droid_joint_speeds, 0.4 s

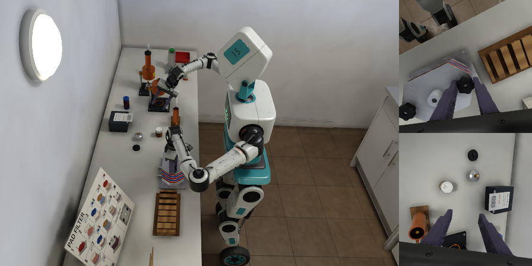R joints 77 63 -71 116 68 -87 151, 508 -302 203, 40 -5 -92, 90 -17 40, 60. L joints 80 38 -85 112 82 -92 -125, 410 139 127, 0 1 -100, 31 95 1, 37. Torso joints 399. Base. Camera 416 1392 1553, -7 -73 -68, -100 3 7

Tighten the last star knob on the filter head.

[0.00, 0.00, 0.00, 0.00, 0.00, 0.00, 0.00, 0.53, 0.05, 0.01, -0.06, 0.00, 0.03, 0.05, -0.72, 0.79, 0.000, 0.000, 0.000, 0.000]
